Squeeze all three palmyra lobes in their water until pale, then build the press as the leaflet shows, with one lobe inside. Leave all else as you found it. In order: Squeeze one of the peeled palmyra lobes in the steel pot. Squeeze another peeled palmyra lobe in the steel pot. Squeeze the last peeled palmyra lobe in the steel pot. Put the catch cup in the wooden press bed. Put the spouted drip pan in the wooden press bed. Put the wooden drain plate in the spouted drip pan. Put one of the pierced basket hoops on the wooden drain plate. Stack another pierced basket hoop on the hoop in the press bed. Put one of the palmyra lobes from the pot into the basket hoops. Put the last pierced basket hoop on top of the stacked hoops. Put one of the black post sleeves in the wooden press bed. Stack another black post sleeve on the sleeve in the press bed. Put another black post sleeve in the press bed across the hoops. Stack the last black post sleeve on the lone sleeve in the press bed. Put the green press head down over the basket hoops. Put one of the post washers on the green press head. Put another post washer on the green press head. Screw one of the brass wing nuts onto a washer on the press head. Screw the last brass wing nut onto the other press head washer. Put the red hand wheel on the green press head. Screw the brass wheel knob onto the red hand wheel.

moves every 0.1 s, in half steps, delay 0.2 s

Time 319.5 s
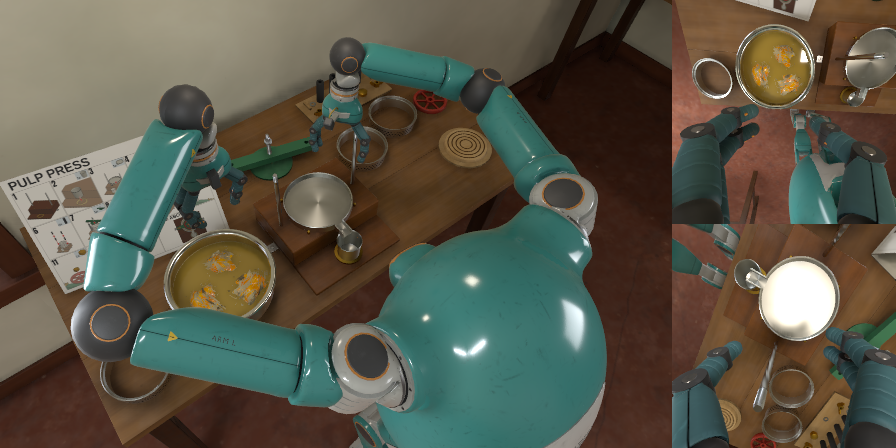C556 R520716446493598480409502542088t500445646i512550647m488549647e596677451 L460681377500600501581500559054t500536646i512465647m488465646e442645307

R549500539481516500500t500508500i500488500m500488500 Li500503500m500503500
R535500528487512499500t500509500i500488500m500488500
R517500515t500509500i500495500m500495500
Rt500509500i500495500m500495500
R500500500500500500500t500510500i500497500
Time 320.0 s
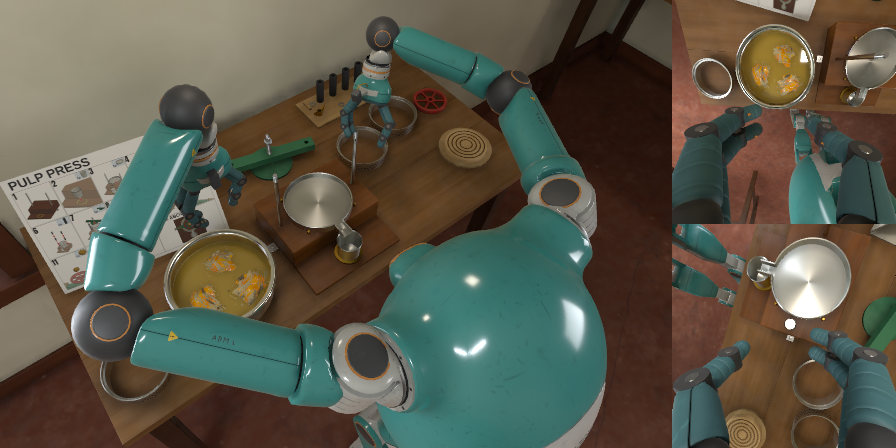C556 R532716455488593466416509553061t500456646i512534647m488533647e608680452 L460681377500600501581500559047t500532646i512468647m488468647e442645307

Rt500502500m500497500
Rt500511498i500489498m500489498
Rt500502500i500499500m500499500
Rt500512498i500492499m500493499 B500498500
Rt500501501i500504501m500505501 B500495500
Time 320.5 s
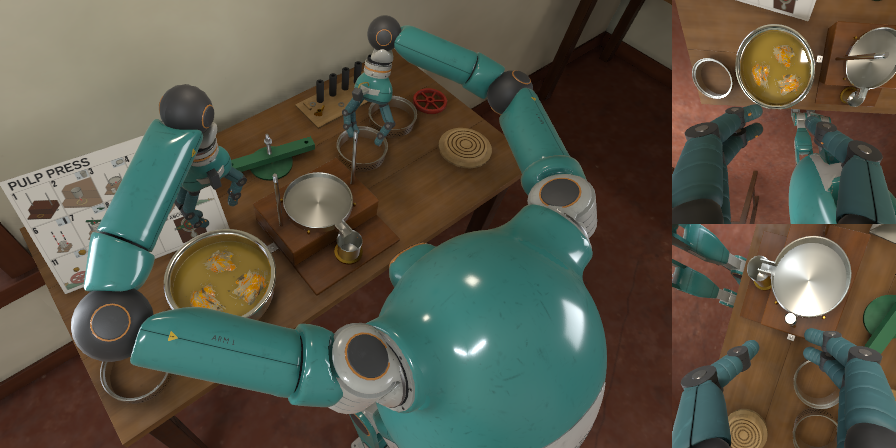C556 R532716455488593466416509554042t500467645i512527646m488526646e608680452 L460681377500600501581500559047t500532646i512469647m488469647e442645307

B500492500
Rt500497501 B500489500
B500486500
B500484500
B500481500
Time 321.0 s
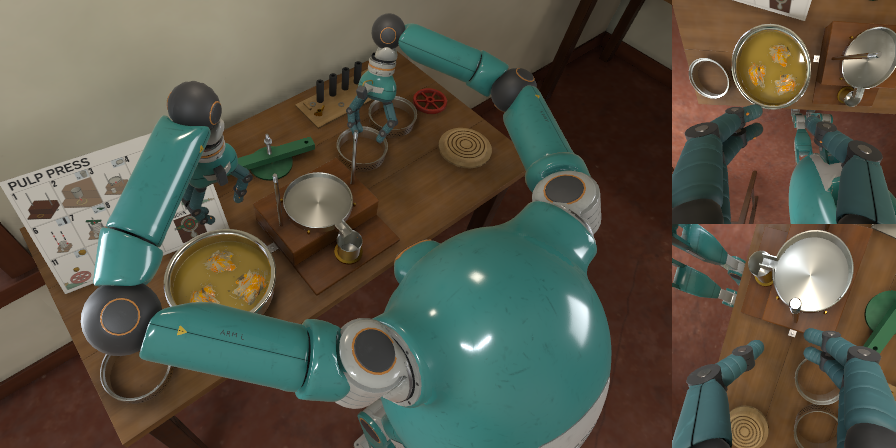C556 R535716458488593466416509553045t500468646i512530647m488531647e612680455 L464681380500600501581500559047t500532646i512469647m488469647e446645310

B500478501
B500475501
B500473500
B500471500
B500469500
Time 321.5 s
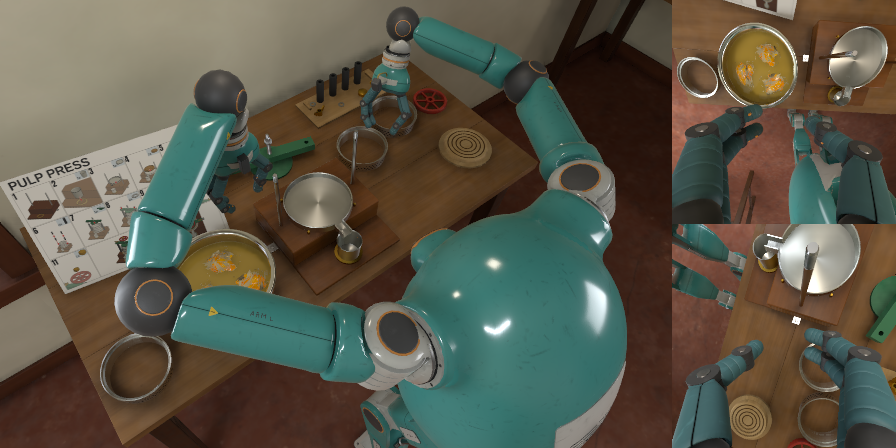C556 R545716465488593466416509553046t500468646i512530647m488531647e621680462 L473681387500600501581500559047t500532646i512469647m488469647e456645317

B500467501
B500465501
B500464500
B500463500
B501462500
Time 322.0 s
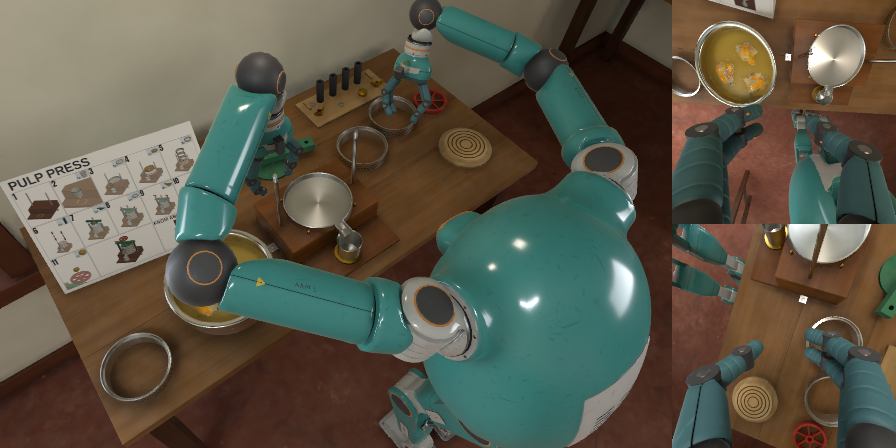C556 R559716476488593466416509553046t500468646i512531647m488531647e635680473 L488681398500600501581500559047t500532646i512469647m488469647e470645328

B501461501
B500460501
B500460501
R501500498 B500459500
B500460500
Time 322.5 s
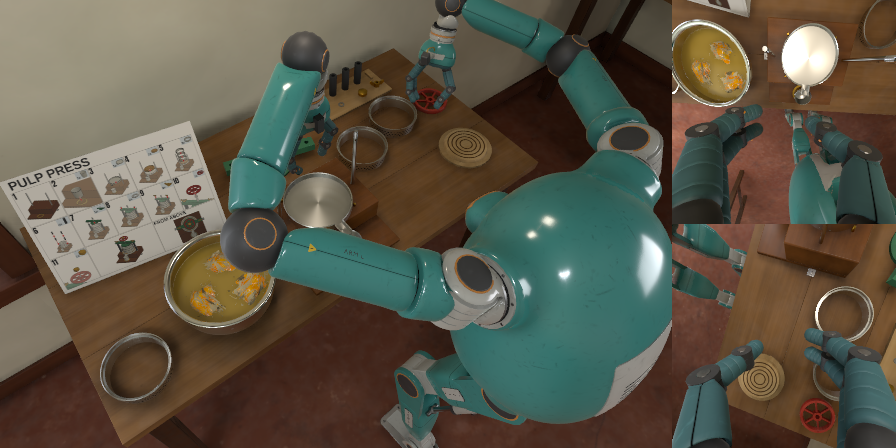C556 R576716488488593466416509553046t500468646i512531647m488531647e652680486 L505681410500600501580500559047t500532646i512469647m488469647e487645340

B500461500
B500461501
B500462501
B500464500
B500465500
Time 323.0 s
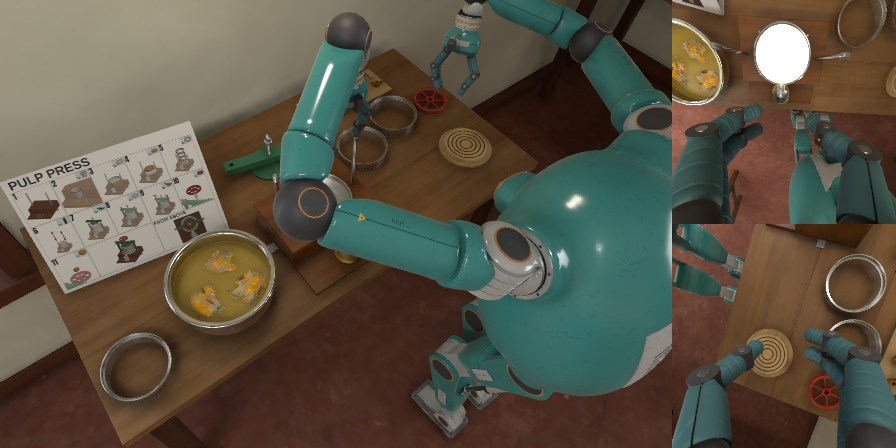C556 R593716501488593466416508553046t500468646i512531647m488531647e669680499 L521681423500600501580500560047t500532646i512469647m488469647e504645353

B500466501
B500468501
B500470500
B500472500
B500474500
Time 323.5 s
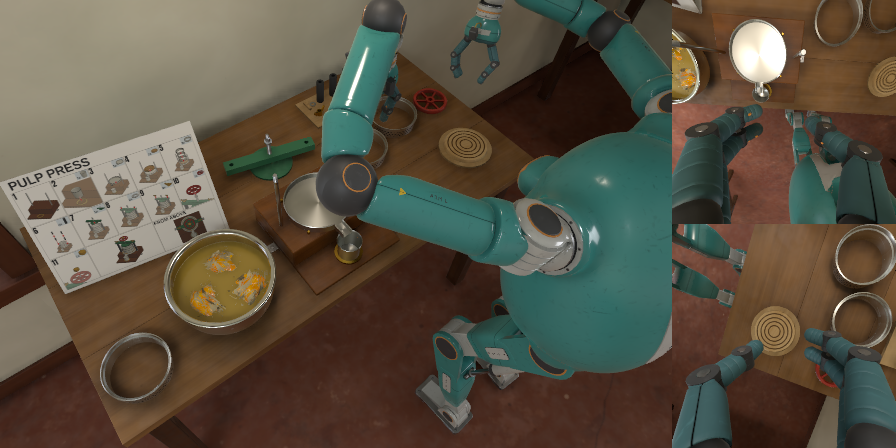C556 R607716512488593466415508553046t500468646i512531647m488531647e683680509 L536681433500600501580500560047t500532646i512469647m488469647e518645363

B500477500
B500480500
B500483501
B500485501
B501488500
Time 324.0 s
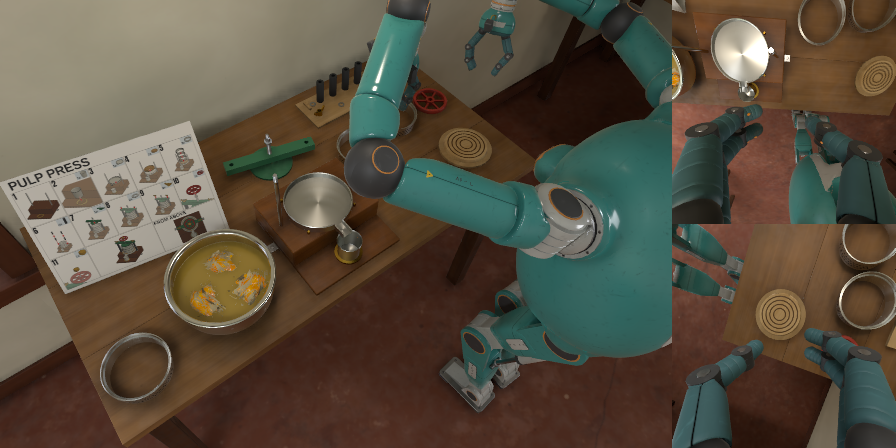C556 R616716519488593466415508553046t500468646i512531647m488531647e692680517 L545681441500600501580500560047t500532646i512469647m488469647e528645370

B501491500
B500494500
hold
hold
hold
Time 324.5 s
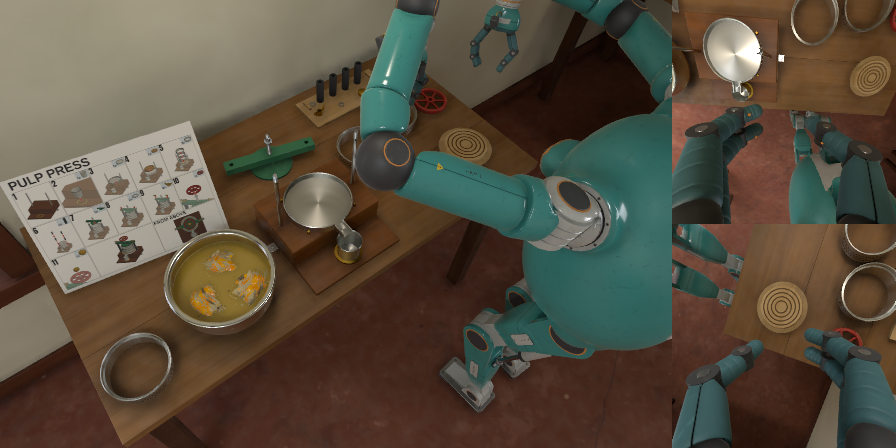C556 R620716522488593466415509553046t500468646i512531647m488531647e696680519 L549681443500600501580500560047t500532646i512469647m488469647e531645373

hold
hold
hold
hold
R503522499 L514520508503506499500
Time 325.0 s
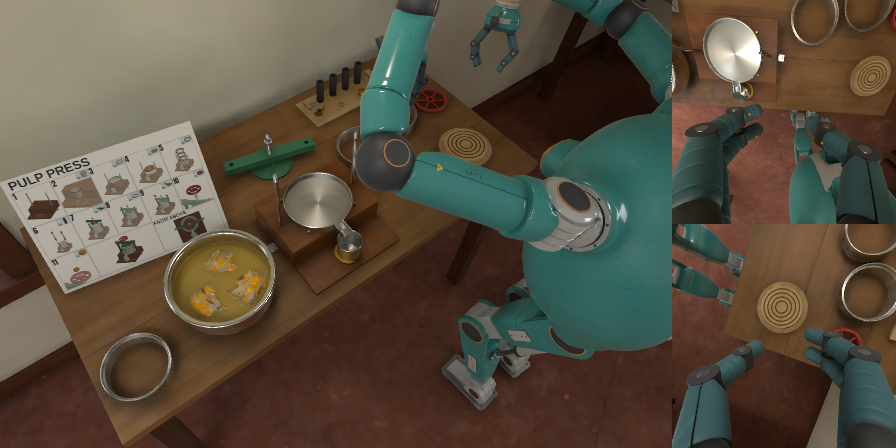C556 R619716521488593466415509553046t500468646i512531647m488531647e695680519 L548681443500600501580500560047t500532646i512469647m488469647e531645373

R504546500 L531542519506514499500
R508574502500502500500 L547566531508522498500
R510592504 L559578538511528497500
R512604500500502500500 L565588543511530497500
R512602500500502500500 L567590544514530497500
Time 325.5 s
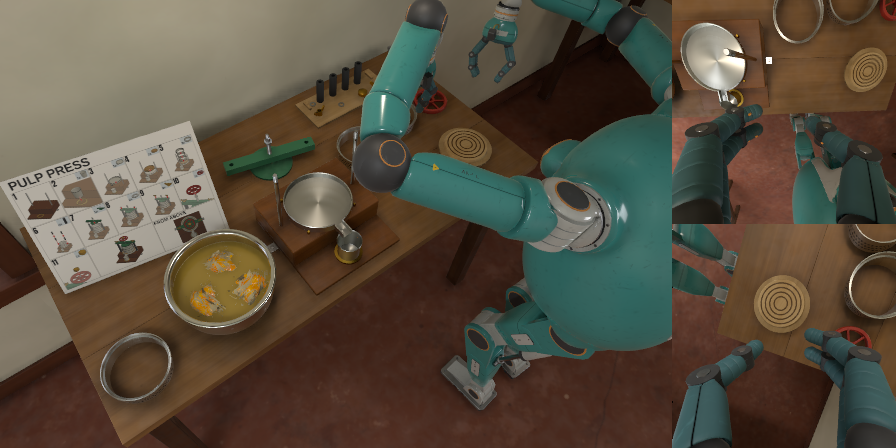C556 R621730522488593466416509553046t500468646i512531647m488531647e698687519 L558694449502600506588495547047t500532646i512469647m488469647e530650377

R511594502 L567592544514530497500e498538538
R509580501500502500500 L568592542514532497500
R506560501 L567590544513532498500
R504544500503502499500 L565594543513530498500
R502522501 L565590543514530499500
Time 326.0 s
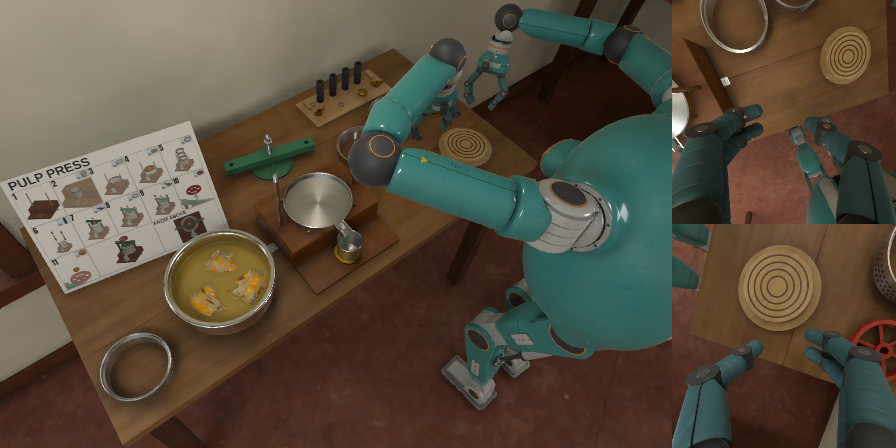C556 R623753522488593466416509554046t500468646i512531647m488531647e701698516 L576719461508598516598489519047t500532646i512469647m488469647e530662389

L566590541516530501500
L568592542515530502500
L564590542515528502500e524558552
L559582538515526502500e524552545
L552570534513524501500
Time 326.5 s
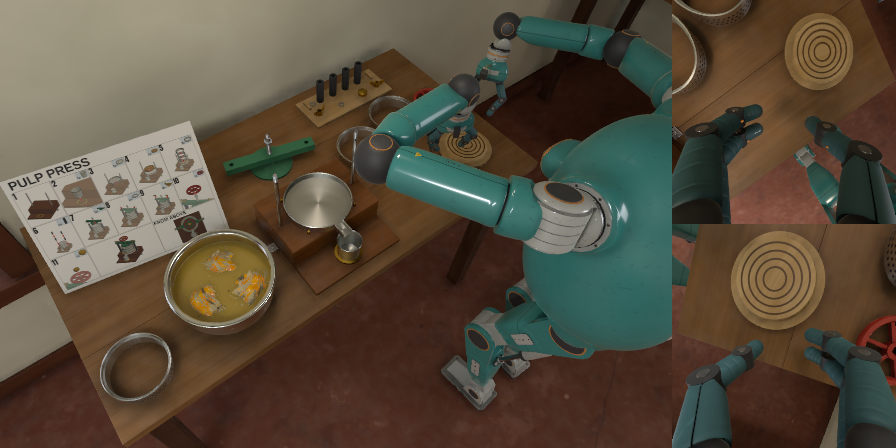C556 R624756522488594467417508555046t500468646i512531647m488531647e702699516 L595743472513596526599489490047t500532646i512469647m488469647e534678404

L541554525509518501500
L527538517507512500500
L514520508504506500500
hold
L500500500
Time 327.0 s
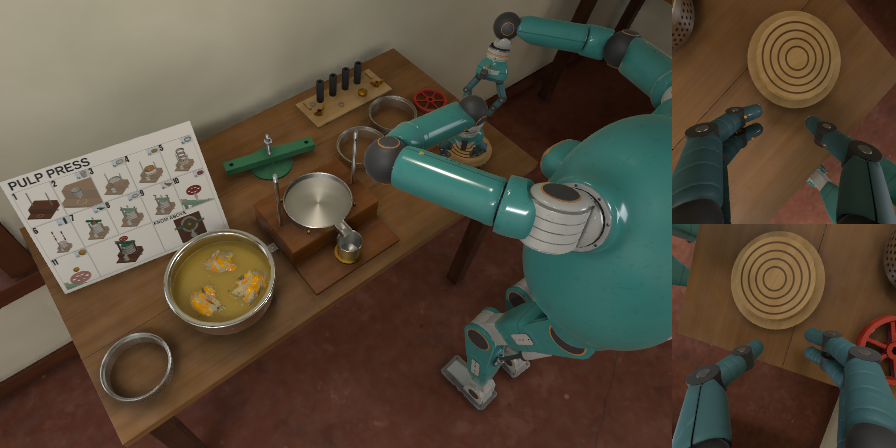C556 R624756522488594467417508555046t500468646i512531647m488531647e702699516 L604756478517593532596491475047t500532646i512469647m488469647e539688410

hold
Lm500503500
hold
Lm500505499
Lm500505499
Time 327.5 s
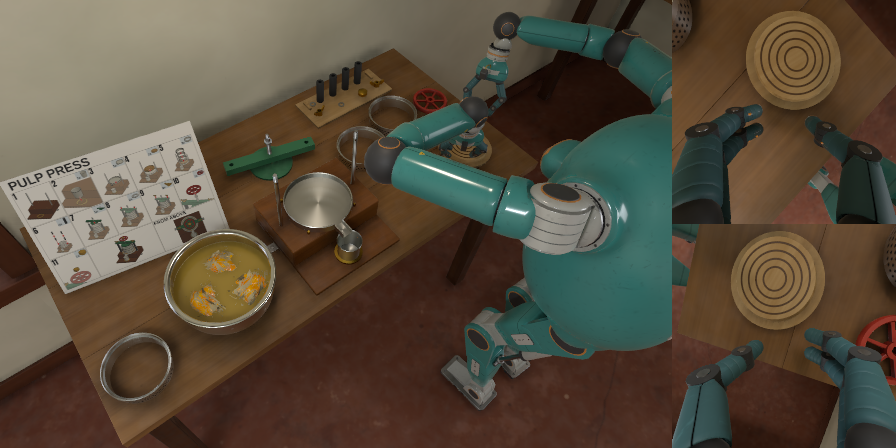C556 R624756522488594467417508555046t500468646i512531647m488531647e702699516 L604756478516593532596492475046t500532646i512469647m488470647e539688411

Lm500505499
Lm500505499
Lm500505499
Lm500505499
Lm500505499
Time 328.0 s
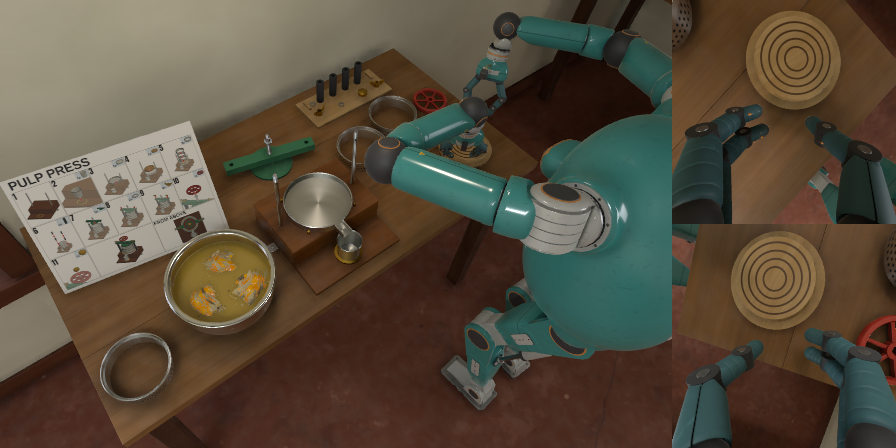C556 R624756522488594467417508555046t500468646i512531647m488531647e702699516 L604756478516593532596492475043t500532646i512469647m488477645e539688410

Lm500505499
Lm500505498
Lm500505498
Lm500505498
Rm500490500 Lm500505498
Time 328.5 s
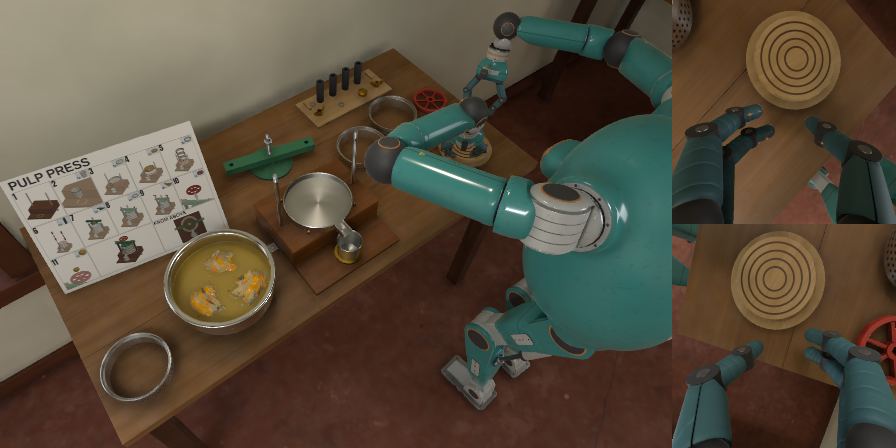C556 R624756522488594467417508555046t500468646i512531647m488531647e702699516 L604756478516593532596492475039t500532646i512469647m488484643e539688410

Rm500485499 Lm500505498
Rm500481495 Lm500505498
Rm500481494 Lm500505498
Rm500482493 Lm500505498
Rm500483492 Lm500505498
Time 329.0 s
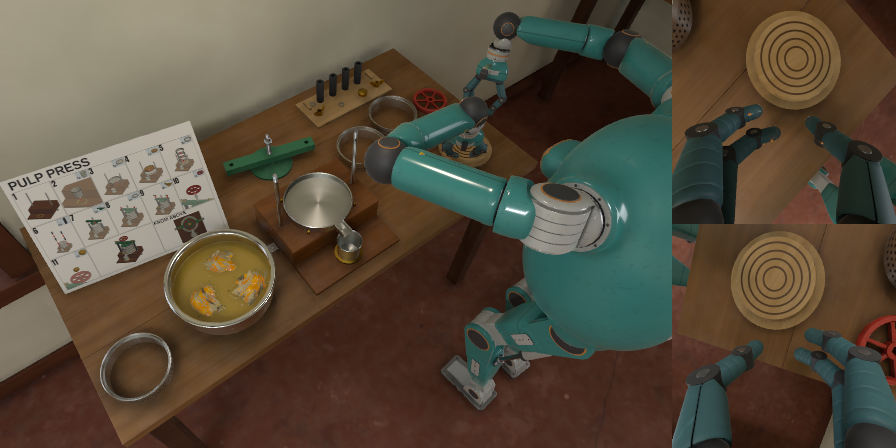C556 R624756522488594467417508555037t500468646i512531647m488513643e702699516 L604756478516593532596492475036t500532646i512469647m488491640e539688410

Rm500483491 Lm500505498
Rm500484490 Lm500505498
Rm500485489 Lm500505498
Rm500488489 Lm500505497
Rm500492491 Lm500505497
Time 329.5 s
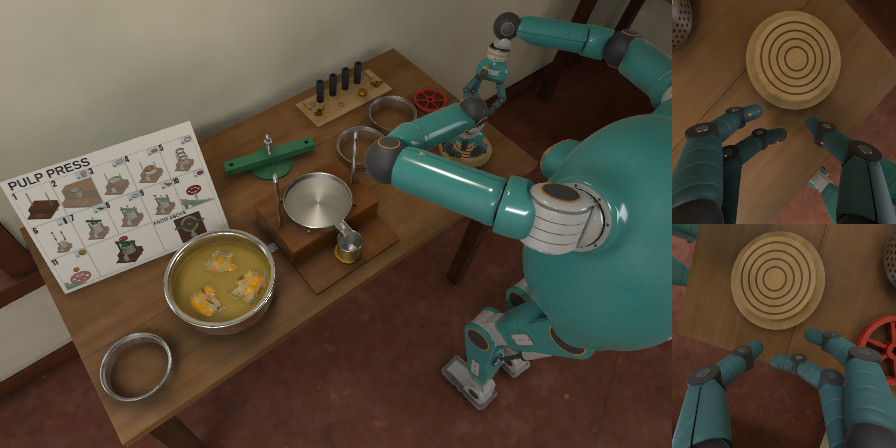C556 R624756522488594467417508555025t500468646i512531647m488489631e702699516 L604756478516593532596492475032t500532646i512469647m488498638e539688410

Rm500496493 Lm500504497
Rm500498494 Lm500504497
R501506498m500498494 L500504500m500504497
R499528494m500499494 L506526499m500504497
R495552490497500501500m500499494e496520495 L510550499m500504497
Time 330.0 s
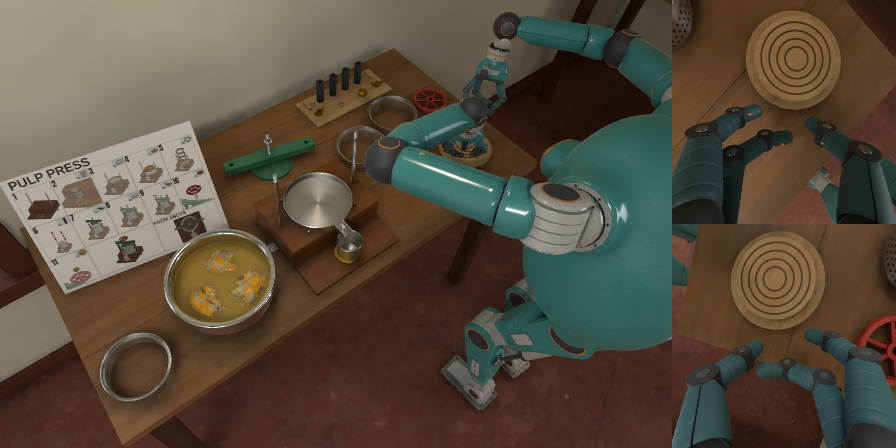C556 R624756522487594467417508555020t500468646i512531647m488481619e702699516 L604756478516593532596492475029t500532646i512469647m488504634e539688410

R496562491m500499494e493524493 L507560500m500504497
R498558496m500499494 L503556499m500504497
R498544499m500500494 L501544498m500504497
R503534499m500500495 L500532500m500504497
R500516500 L500514500m500504497
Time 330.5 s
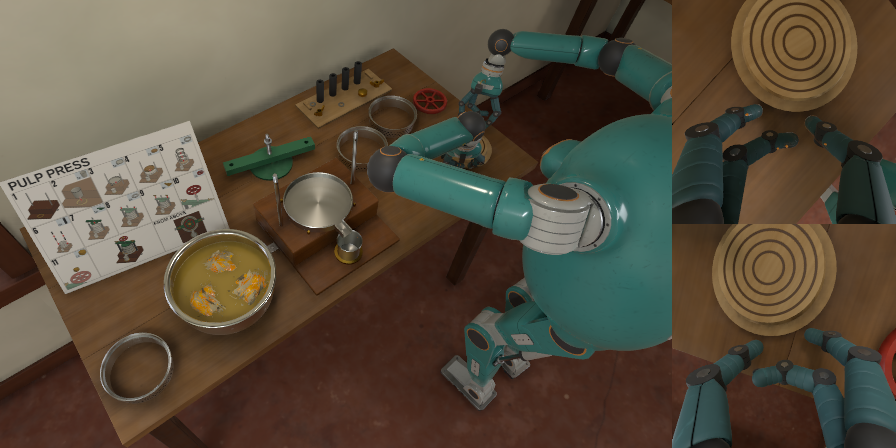C556 R623770520487593466417509555020t500468646i512531647m488479610e700705514 L606770478516593532596492475026t500532646i512469647m488509629e542697411

L500506500m500504497
Ri500501500 Lm500504497
Lm500504497
Lm500504497
R501504498 L500500500m500504496
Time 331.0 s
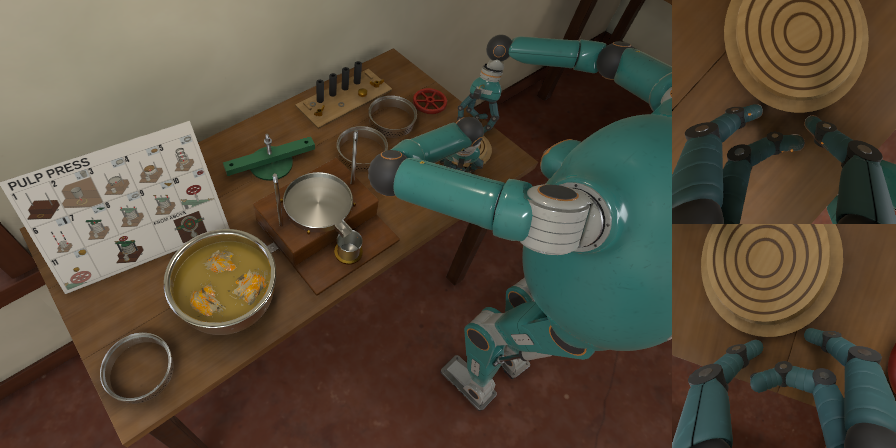C556 R623772520487593466417508555020t500468646i512530647m488479607e700706514 L606772478517593532596492475024t500532646i512469647m488515625e542698411

L500502500
L502504501m500502497
Lm500502497
L500504500
Lm500501498
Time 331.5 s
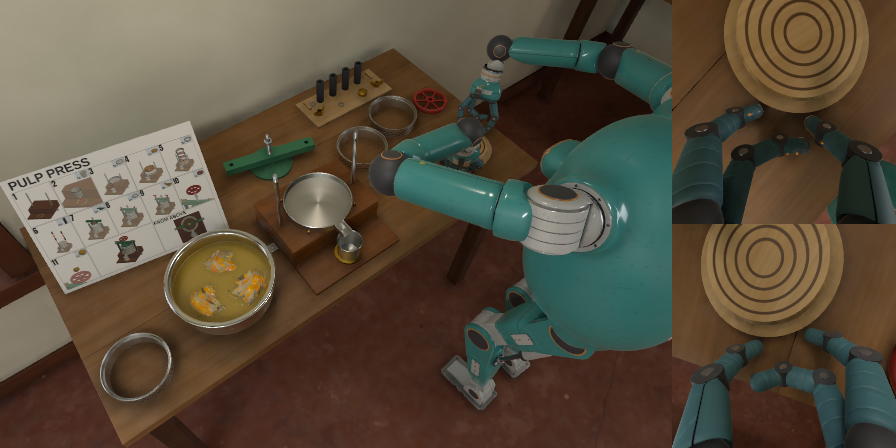C556 R623772520487593466417508555020t500468646i512531646m488479607e700706514 L606772478516593532596492475021t500532646i512469646m488519621e542698411

Lm500501498
hold
L499504502t500499500i500501500m500500498
R499504494 L501504506t500498500
R495504490 L503504511m500500498
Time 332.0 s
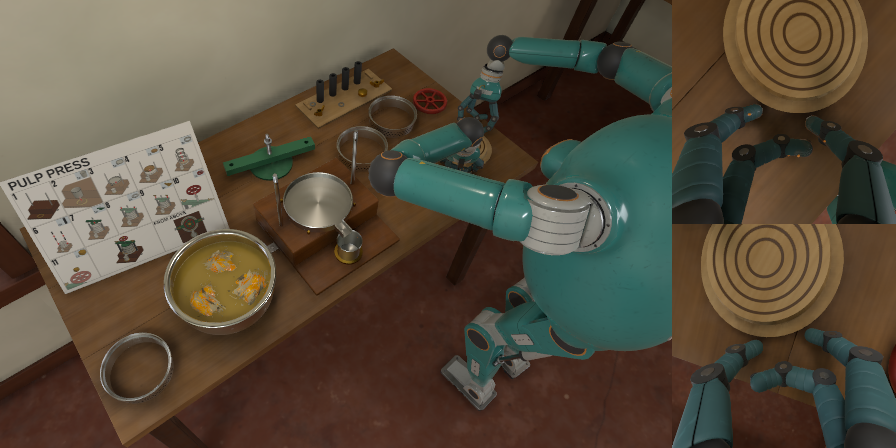C556 R623772520487593466417508555020t500468646i512531646m488479607e700706514 L606772478517593532596491475022t500533646i512469646m488520618e542698411

R494504487 L503504514
R496504488 L503504511500500500500
R496504488 L504504512m500501498
R492504486498500499500 L505504515
R492504483t500499500i500499500 L504504517
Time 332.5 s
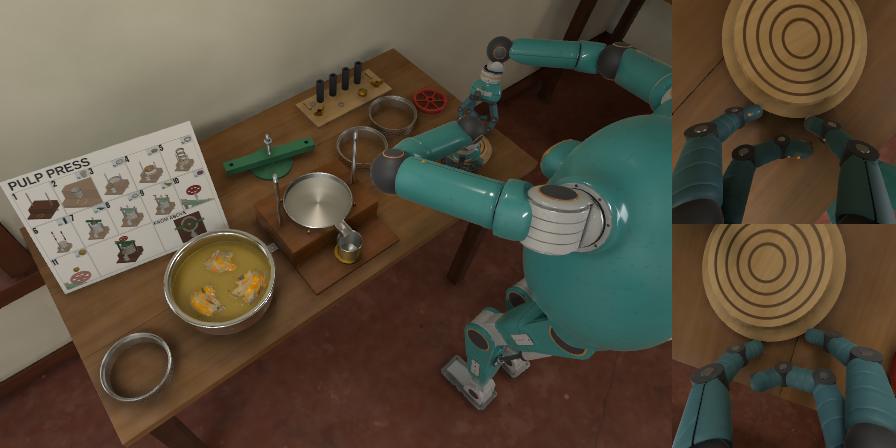C556 R623772519487593467417508555020t500469645i512531646m488479607e700707514 L607772479517594531596491475020t500531645i512468646m488520616e543698412

R499502502500500500500 L499500502500500500500m500500498
Rt500499500
Ri500499501
Ri500501501 Lm500500498
hold
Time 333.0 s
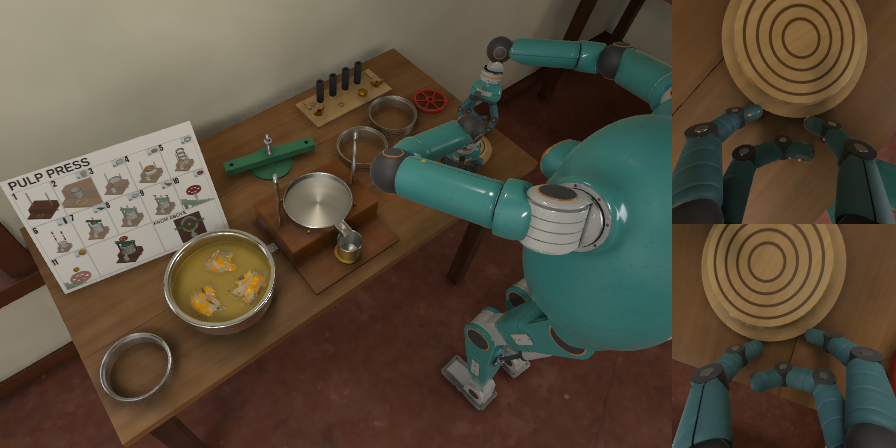C556 R623772519487594467417507555020t500468645i512531646m488479607e701707514 L607772480517594531596491475020t500532645i512469646m488521613e543698412

R499502497 L501502503m500500498
R497502493 L503502507m500500498
R495502490i500500501 L504502512
R494502487i500499500 L505502515m500500498
R492502483i500499500 L507502516i500501500m500500498
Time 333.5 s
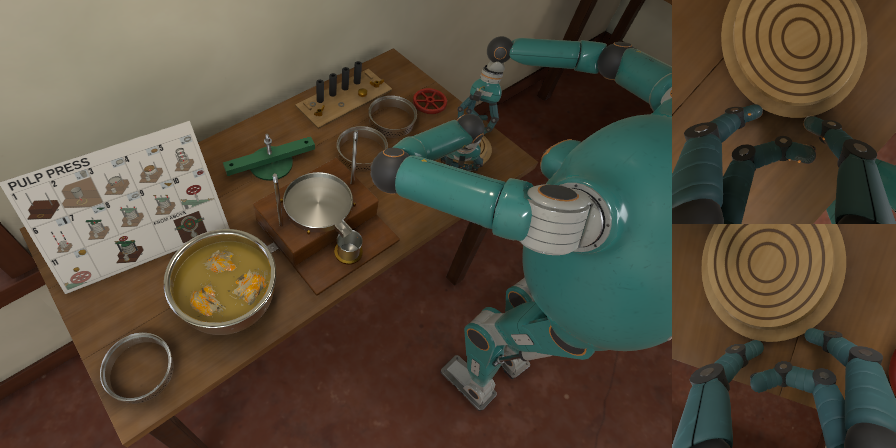C556 R623772519487594468417507555020t500468645i512531647m488479607e701706514 L607772480516594530596492475019t500531645i512468646m488521610e544698413

L506502518i500501500
R490502482i500499500 Lm500500498
hold
Lm500500498
hold
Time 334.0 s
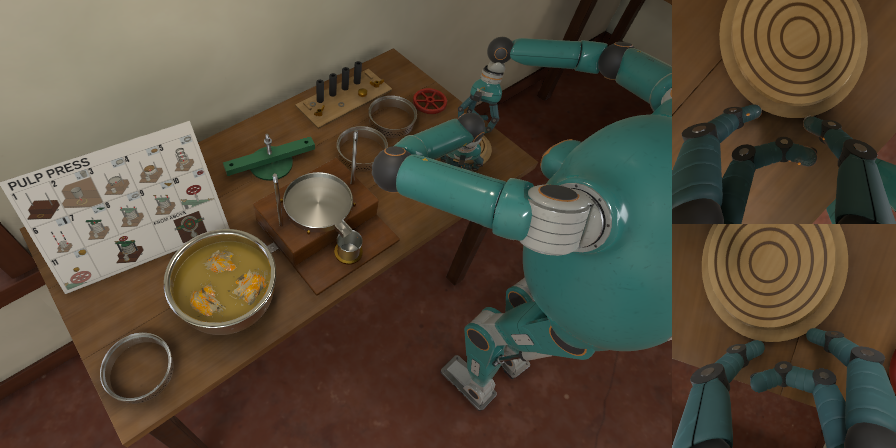C556 R623772519487594469417507555019t500470645i512533646m488479607e701706514 L607772480516594530596492475019t500530645i512467646m488521608e544698413

Li500501500
R490496482 L506496518
R490478482 L506478518
R489458484 L506456518
R490444482 L507438516
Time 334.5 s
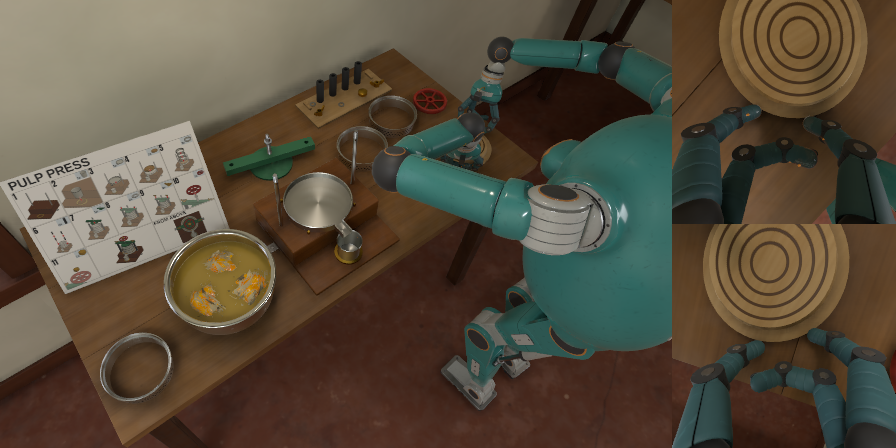C556 R623771518488594469417507556020t500470645i512535647m488479607e701706514 L607771480516594529596492475019t500530645i512466646m488521607e544697414

R490436482 L507430511i500502500
R492422483i500492499 L509416512
R491410485 L508406514
R492402483t500501500i499491499 L507398511
R492400483t500500501i500493500 L507394511
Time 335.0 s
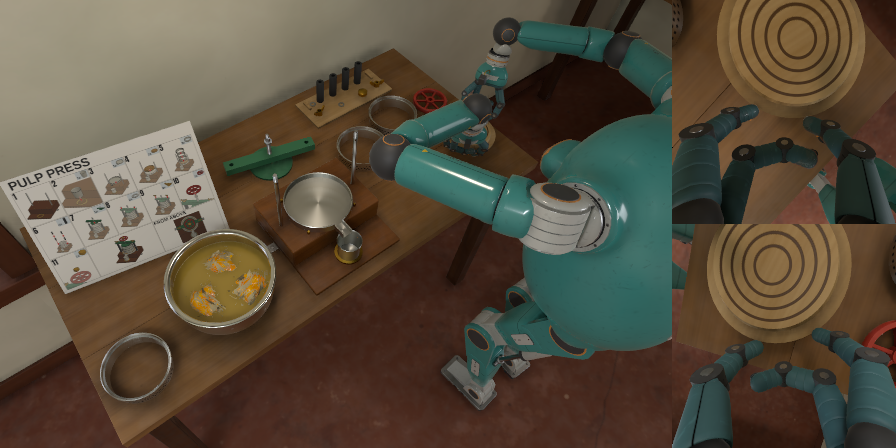C556 R623752518487594469418508557024t500468645i512538647m488479607e703698517 L607753481515594529597492476020t500530645i512464646m488521607e542687414

R492398483e492454509 L509394512i500502500
R492398483e490452508 L509394512
R492400483495494504500e489454507 L507394511
R492400483 L507394511
R492398483 L507394511
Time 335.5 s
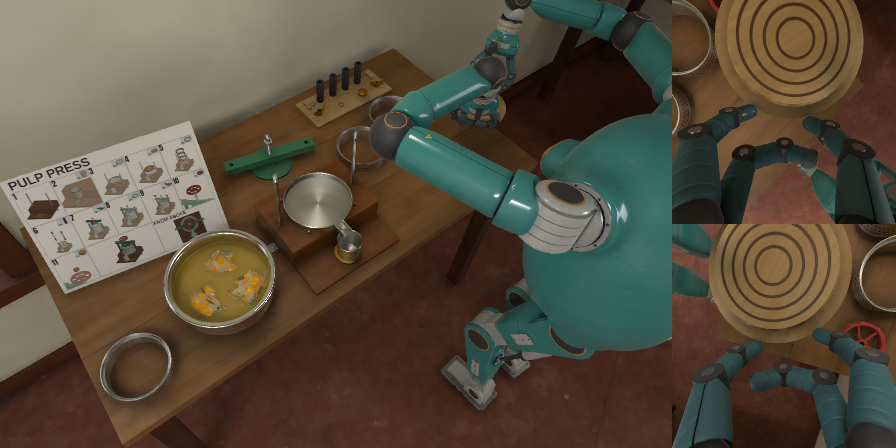C556 R623726518487594469419508557025t500468646i512539647m488479607e702685519 L607726480515594529597492476021t500530645i512462646m488521607e541671414

R487398483 L503396511i500502500e505442496
R472404480e463438499 L488400509e499446486
R454416479496492502500e448440496 L470412507505504496500i500503500
R436440477496492502500e430460492 L449438504
R428468477e422482490 L441468501
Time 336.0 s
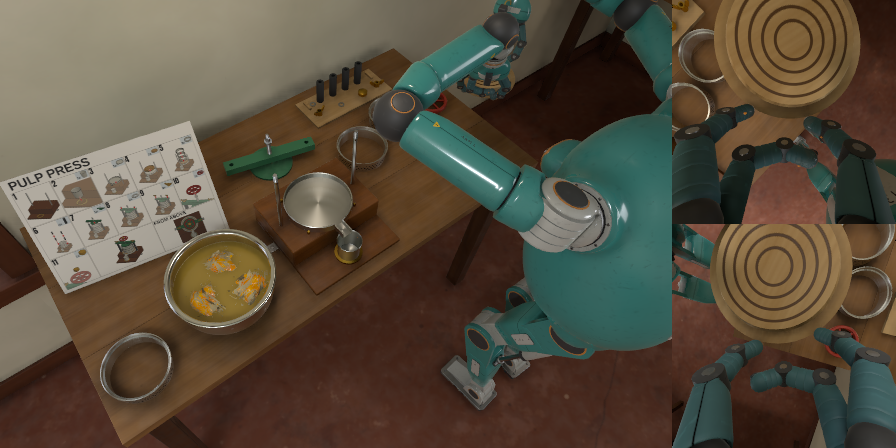C556 R619701518487594469419507558026t500467646i512541647m488479607e695671519 L603701480515594530597492476025t500531646i512459646m488521607e541658411

R434484478e432488489 L447482503
R450494479 L462492505
R471496482 L484494507504504500500
hold
Lt500501500
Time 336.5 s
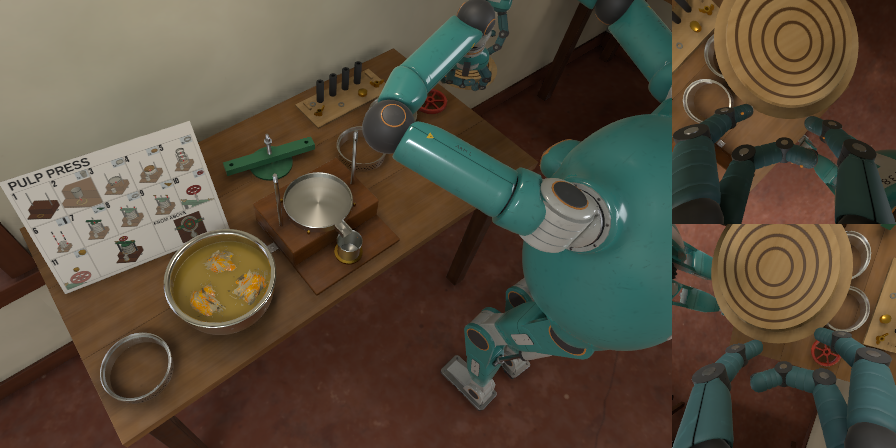C556 R606697516487594469419508558026t500468646i512541647m488479607e682668517 L590697479515594530597491477025t500532646i512459646m488521607e536657403

hold
Li500504500 B500500502
B503502510
B508504525
R497502501500500500500 L497502501500500500500 B499500498
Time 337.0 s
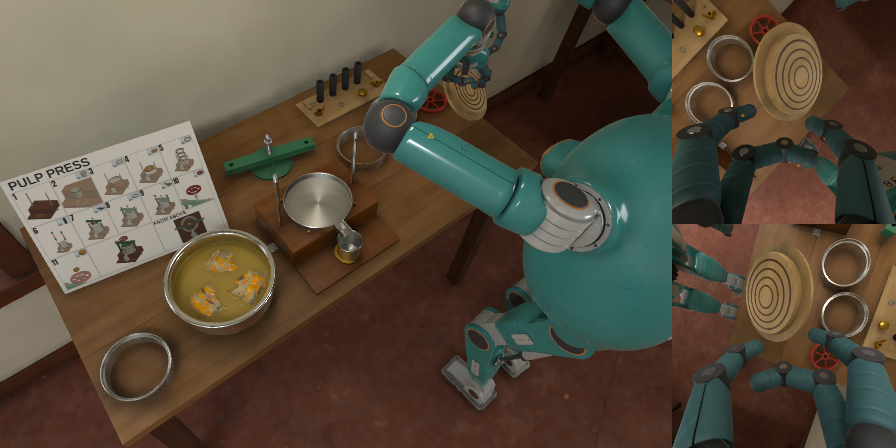C556 R604697514487594467416508554021t500468646i512533647m488479607e679668517 L590697479515594531597492477024t500533646i512462646m488521607e536657403

L494502501
hold
hold
hold
hold
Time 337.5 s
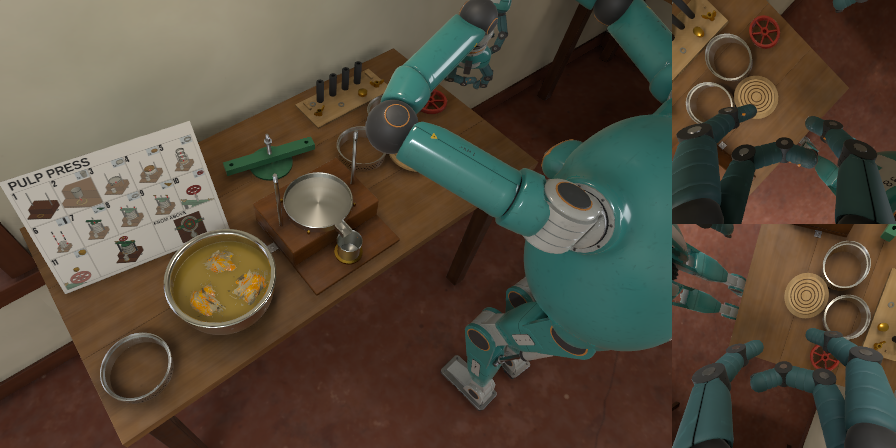C556 R605696514486594468417507555020t500468646i512532647m488479607e681668517 L592696479515594532597493476024t500533646i512462646m488521607e537657403

hold
hold
hold
hold
hold
